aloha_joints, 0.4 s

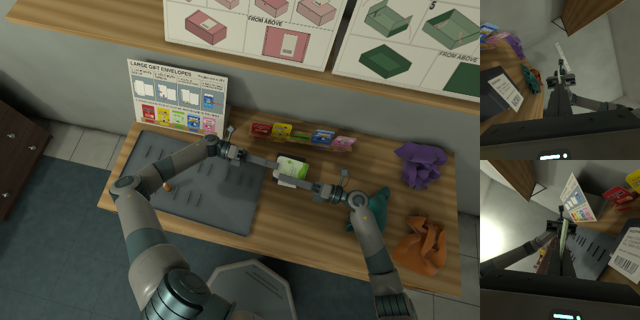R joints 38 9 -53 80 -68 55 -6, 529 216 218, -22 97 -10, 33 -2 -94, 2. L joints 19 55 -39 85 -17 63 139, 551 259 224, 22 -97 11, -34 3 94, 0. Torso joints 820. Base. Camera 207 192 1131, 30 19 -93, 55 -83 1
[0.331, 0.958, -0.689, 1.485, -0.296, 1.098, 2.422, 0.00, 0.664, 0.158, -0.932, 1.398, -1.179, 0.959, -0.096, 0.02, 0.820, 0.000, 0.000, 0.000]

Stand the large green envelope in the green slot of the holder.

[0.329, 0.958, -0.688, 1.484, -0.294, 1.101, 2.420, 0.00, 0.665, 0.158, -0.934, 1.398, -1.182, 0.957, -0.091, 0.00, 0.820, 0.000, -0.001, -0.144]
